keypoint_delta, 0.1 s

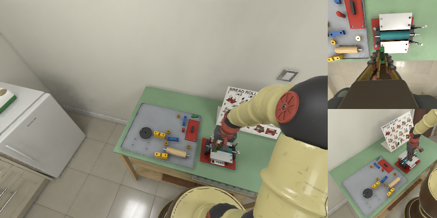R 289 783 346, 0 100 0, 97 0 -25, 13. Base. Camera 974, 0 79 62, 100 0 0

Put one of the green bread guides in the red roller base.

R501507500512501497487501503 B500500500
